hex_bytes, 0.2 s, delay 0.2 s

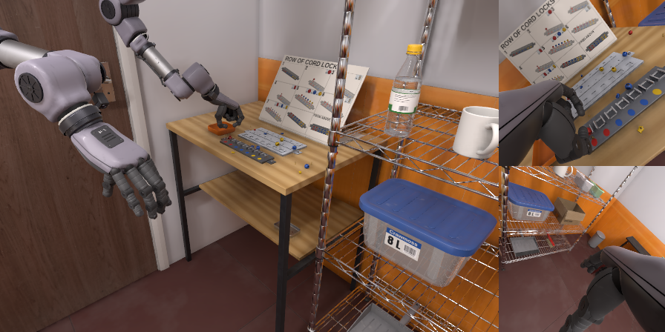R -205 303 479, 0 100 0, 94 0 -35, 96, tips 15 -12 123, 26 105 124, 5 106 125, -16 106 122, -40 102 103. L -76 408 1105, 0 100 0, -83 0 -56, 8, tips 15 -30 109, 22 -63 110, 5 -43 74, -11 -40 66, -27 -38 60. Base. Camera 1273, 0 45 89, 100 1 0

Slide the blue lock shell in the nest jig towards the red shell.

8008008008008008000008008008008008008008008008008008008008008008009527418087FC7FD9AEE96800800800800800800800800800800800800800800800800800800
